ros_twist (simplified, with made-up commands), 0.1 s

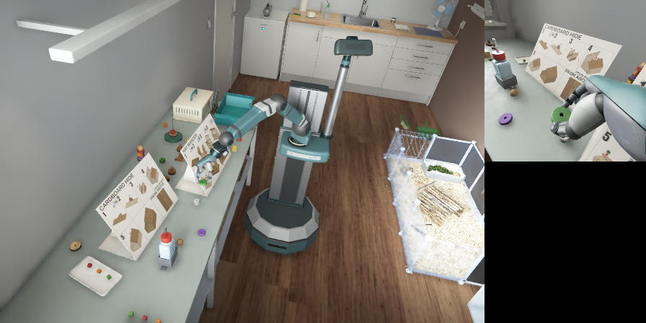R 677 -433 953, 50 16 -85, 30 -95 0, 20, tips 15 22 124, 14 70 126, 7 45 63. Base. Camera 1931 -46 2074, -79 -13 -60, -21 97 8

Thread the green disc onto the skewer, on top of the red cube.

twist: {linear: {x: -0.164, y: -0.063, z: 0.164}, angular: {x: 0.01, y: 0.02, z: -0.17}}
gripper: {position: 0.005}
thumb: {thumb_x: 0.000, thumb_y: 0.000, thumb_z: 0.000}
index: {index_x: 0.000, index_y: 0.000, index_z: 0.000}
middle: {middle_x: 0.000, middle_y: 0.000, middle_z: 0.000}
cmd_vel: {linear: {x: 0.000, y: 0.000}, angular: {z: 0.00}}
